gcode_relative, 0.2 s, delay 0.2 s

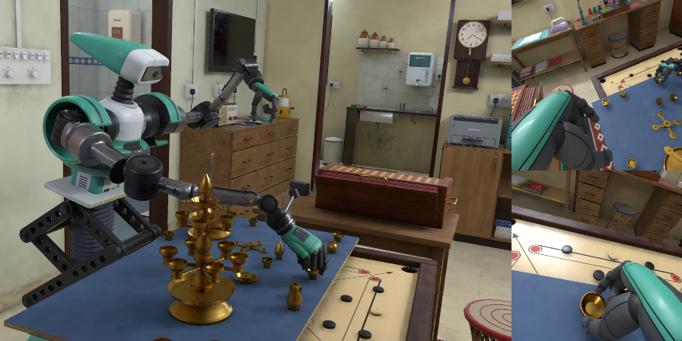R 779 -105 63, 9 35 -93, 97 -24 0, 21, tips 15 21 124, 15 71 125, 6 44 69, -10 40 62, -21 39 55. L 462 301 412, 0 -36 -93, -100 0 -1, 29, tips 14 -16 125, 15 -77 125, 7 -43 74, -10 -41 66, -22 -39 59. Base. Camera 1075 -1380 581, -34 92 -20, 93 36 6

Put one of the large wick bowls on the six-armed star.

T1 G91 G1 X-3.1 Y1.2 Z19.9 A0.0 B0.1 C1.0 S6.1
T1 M100 (index) 0.2 -1.0 0.0
T1 M100 (middle) 0.0 0.0 -1.8
T1 M100 (ring) 0.1 0.9 -1.5
T1 M100 (little) -0.1 1.0 -0.9
T2 G91 G1 X0.0 Y0.0 Z0.0 A0.0 B0.0 C0.0 S28.8
